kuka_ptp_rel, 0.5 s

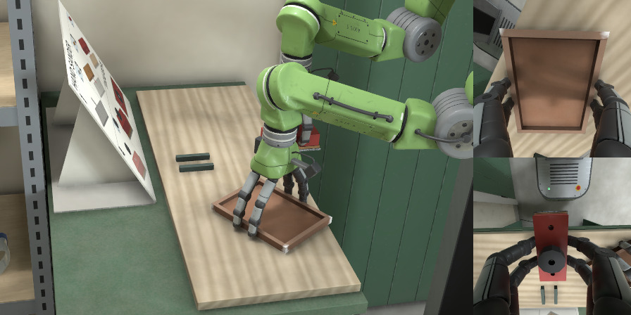R joints -17 -25 38 99 121 147 48, 365 -108 84, 0 0 -100, 0 100 0, 39, tips 18 -28 146, 18 27 146, -18 27 146, -18 -27 146. L joints -18 -3 23 84 133 131 4, 451 80 35, 0 0 -100, 83 56 0, 126, tips 18 74 146, 18 -71 147, -18 -71 147, -18 73 146. Torso joints 826. Base. Camera 849 1221 870, -23 -82 -52, -97 24 6

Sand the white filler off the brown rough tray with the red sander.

R: GRIP(23.9)
L: PTP_REL {A1 -0.16, A2 2.62, A3 -5.26, A4 3.56, A5 -1.30, A6 1.66, A7 54.98}
L: GRIP(113.9)
